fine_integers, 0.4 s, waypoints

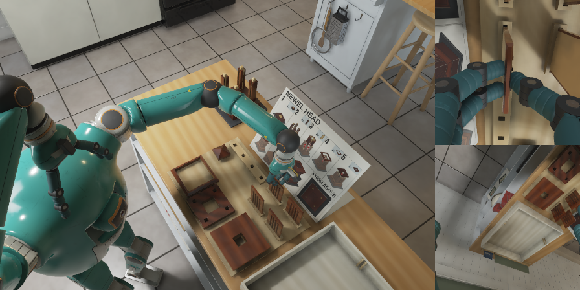R 209 -54 566, 26 0 -96, 0 100 0, 126, tips 0 -75 146, 12 74 147, -12 74 147. L 578 355 127, 0 0 -100, -63 -78 0, 0, tips 0 8 145, 12 -9 147, -12 -9 146. Base. Camera 599 -312 1194, -21 56 -80, 94 34 0
20902,-5382,56566,21,28758,53,12610,0,-7489,14558,1151,7363,14674,-1152,7363,14674,57797,35472,12694,-29585,10515,56,0,0,836,14548,1151,-860,14681,-1152,-870,14630,0,0,0

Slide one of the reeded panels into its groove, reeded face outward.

20885,-5394,56572,20,28756,53,12610,0,-7487,14559,1151,7360,14675,-1152,7360,14675,55624,38916,17424,-30243,8401,32,39,0,-1585,13122,1151,1228,13687,-1152,1018,13686,-12,14,-1
